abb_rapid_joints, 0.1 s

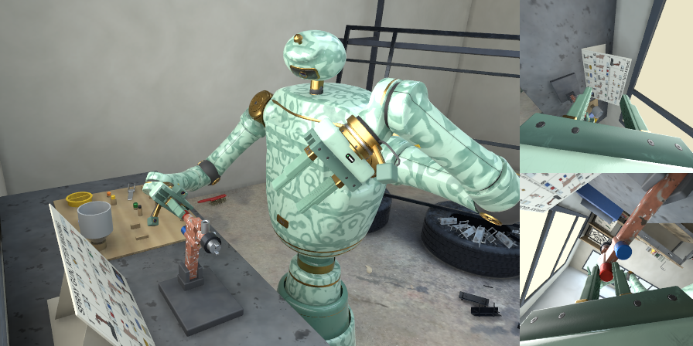R joints 36 26 -36 98 133 -63 82, 463 3 213, 1 100 0, -70 1 -71, 22. L joints 2 90 42 112 -100 94 -110, 438 402 435, 62 -35 -71, 69 -18 70, 52. Torso joints 337. Base. Camera 805 868 708, -51 -78 -37, -85 53 4
T_ROB_R: MoveAbsJ [35.8,25.7,-35.7,97.9,132.7,-63.0,81.9], vmax, fine, tool0;
T_ROB_R: g_MoveTo 21.8;
T_ROB_L: MoveAbsJ [1.9,90.2,41.8,111.5,-100.4,94.0,-110.2], vmax, fine, tool0;
T_ROB_L: g_MoveTo 51.7;
Set_torso [337.4];
Set_base [0.0,0.0,0.0];

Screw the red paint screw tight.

T_ROB_R: MoveAbsJ [39.2,29.6,-41.9,98.0,137.2,-57.5,103.7], vmax, fine, tool0;
T_ROB_R: g_MoveTo 0.0;
T_ROB_L: MoveAbsJ [1.8,90.2,41.7,111.4,-100.3,94.0,-110.2], vmax, fine, tool0;
Set_base [0.0,-0.1,0.0];
